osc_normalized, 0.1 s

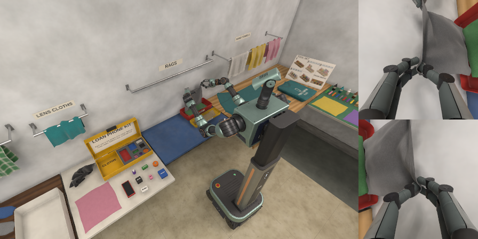R 791 -98 1065, 78 49 -39, 42 4 91, 0, tips 0 -5 147, 12 6 147, -12 6 148. L 765 93 1067, 79 -50 -34, -42 -4 -91, 0, tips 0 7 147, 12 -6 148, -12 -3 148. Base. Camera -455 886 2072, 63 -36 -69, -51 -86 -3

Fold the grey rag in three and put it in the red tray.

[-0.024, -0.002, -0.002, 0.000, 0.000, 0.000, 1.00, 0.000, 0.000, 0.000, 0.000, 0.000, 0.000, 0.000, 0.000, 0.000, -0.026, -0.003, -0.001, -0.001, 0.010, 0.001, 1.00, 0.000, 0.000, 0.000, 0.000, 0.000, 0.000, 0.000, 0.000, 0.000, 0.000, 0.000, 0.000]
